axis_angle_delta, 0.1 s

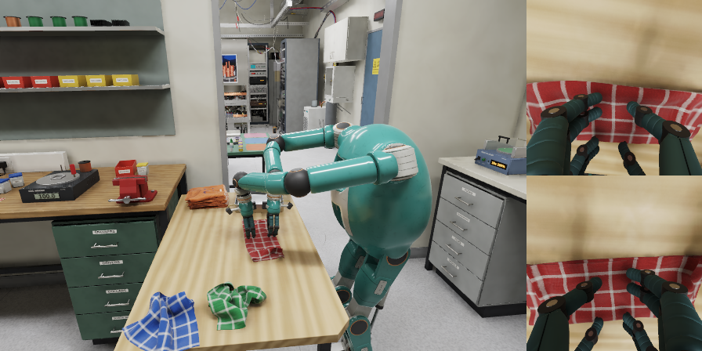R 411 -21 35, 10 3 -99, -7 100 2, 34, tips 0 -26 145, 12 25 147, -12 25 147. L 500 -22 35, -11 1 -99, 6 -100 -2, 34, tips 0 26 146, 12 -25 147, -12 -25 147. Base. Camera 562 1106 668, -10 -94 -32, -99 11 -2

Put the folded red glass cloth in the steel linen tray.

right position: 0.0 0.0 -1.2; thumb: 0.0 0.0 0.0; index: 0.0 0.0 0.0; middle: 0.0 0.0 0.0
left position: -0.1 0.0 -1.2; rotation: 0.03 -0.92 0.39 0.1; gripper: 3.4; thumb: 0.0 0.0 0.0; index: 0.0 0.0 0.0; middle: 0.0 0.0 0.0
base: 0.0 0.0 0.0
